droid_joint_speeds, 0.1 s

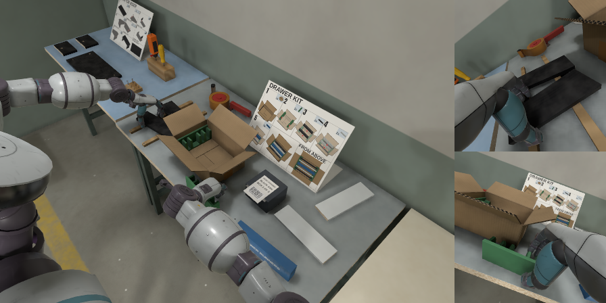R joints 85 28 -89 121 13 -84 100, 614 108 41, 17 24 -96, 99 -4 17, 52, tips 21 22 153, 30 94 154, 6 94 154. L joints 97 81 -93 85 77 -32 20, 708 667 33, 2 -2 -100, -99 -12 -2, 88, tips 22 -4 153, 30 -113 155, 6 -112 154. Torso joints 463. Base. Camera 204 -479 1009, 46 53 -71, 75 -66 0

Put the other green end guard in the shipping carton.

[0.00, 0.00, 0.00, 0.00, 0.00, 0.00, 0.00, 0.56, 0.000, 0.000, 0.000, 0.000, 0.000, 0.000, 0.000, 0.000, 0.000, 0.00, 0.00, 0.00, 0.00, 0.00, 0.00, 0.00, 0.24, 0.000, 0.000, 0.000, 0.000, 0.000, 0.000, 0.000, 0.000, 0.000, 0.000, 0.000, 0.000, 0.00]
